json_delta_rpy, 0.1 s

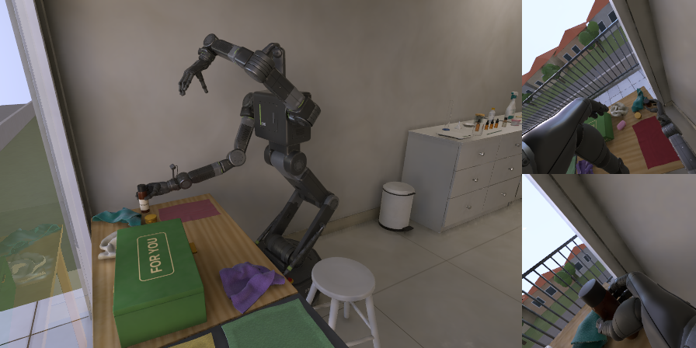R 694 -212 783, 86 44 -26, 46 -89 0, 40, tips 15 19 125, 21 75 126, 4 74 125, -12 73 122, -28 70 109. L 429 -85 1279, 0 0 -100, -100 0 0, 96, tips 15 12 123, 21 -106 124, 4 -106 125, -13 -107 122, -28 -104 102. Base. Camera 1000 1274 1419, -53 -77 -35, -82 57 -1

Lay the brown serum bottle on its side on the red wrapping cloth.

{"right": {"grip": 0.33, "thumb": {"thumb_x": -0.5, "thumb_y": -1.2, "thumb_z": 0.0}, "index": {"index_x": 0.0, "index_y": -2.0, "index_z": 0.0}, "middle": {"middle_x": 0.0, "middle_y": -1.5, "middle_z": 0.0}, "ring": {"ring_x": -0.5, "ring_y": 2.0, "ring_z": 0.0}, "little": {"little_x": -0.4, "little_y": -1.7, "little_z": 0.0}}}
